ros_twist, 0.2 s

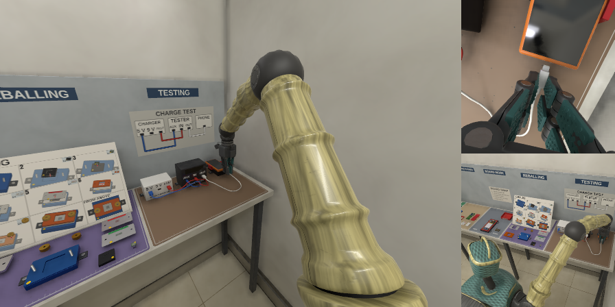R 824 -516 57, 0 -1 -100, 2 -100 1, 11. Base. Camera 127 -54 475, 77 -53 -36, -57 -82 0

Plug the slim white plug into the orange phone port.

twist: {linear: {x: 0.022, y: -0.002, z: 0.000}, angular: {x: 0.00, y: 0.00, z: 0.00}}
gripper: {position: 0.000}
cmd_vel: {linear: {x: 0.000, y: 0.000}, angular: {z: 0.00}}
